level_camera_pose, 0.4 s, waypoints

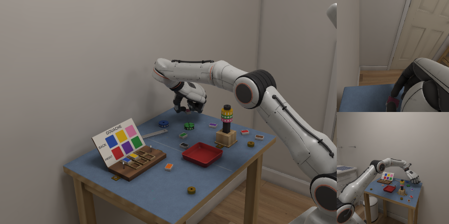R 63 708 1536, -11 94 32, 94 -1 34, 4, tips 24 46 154, 26 81 157, 9 61 100, -14 57 90, -30 56 81. Camera 739, -1 42 91, 100 3 0
R516677634489594532594499534004t500500500i500500500m500500500r500500500l500500500

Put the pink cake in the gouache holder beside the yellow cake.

R516676634489594532594499534000t500507498i501493497m500500493r499501493l500502494
